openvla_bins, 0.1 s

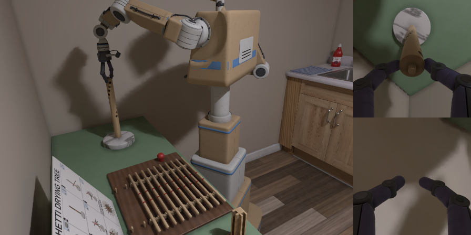R 73 -285 1597, -78 29 55, -49 26 -83, 19, tips 0 -18 146, 0 17 146. L -358 -202 1218, 5 92 39, -18 39 -90, 29, tips 0 23 146, 0 -22 146. Base. Camera 654, -5 -92 -39

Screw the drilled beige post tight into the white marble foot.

128 128 128 128 128 128 39 128 128 128 128 128 128 128 128 127 130 164 144 27 128 128 128 128 128 128 128 128 128
